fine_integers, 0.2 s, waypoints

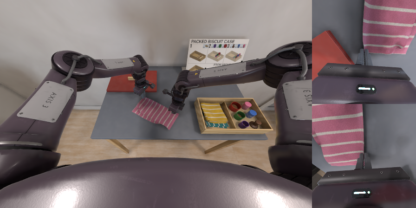R 469 -117 19, 2 3 -100, 85 -53 0, 2. L 598 92 18, -2 -3 -100, -85 53 0, 2. Base. Head 0 56. Camera 128 0 622, 55 0 -83, 0 -100 0
46919,-11737,1870,-27290,-15164,-477,208,59783,9246,1767,15070,-27195,212,227,0,0,0,6,9782

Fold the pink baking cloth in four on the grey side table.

47379,-12000,1981,-27325,-15159,-473,3142,60261,9010,1860,15067,-27211,225,3427,10,-1,0,1,9780
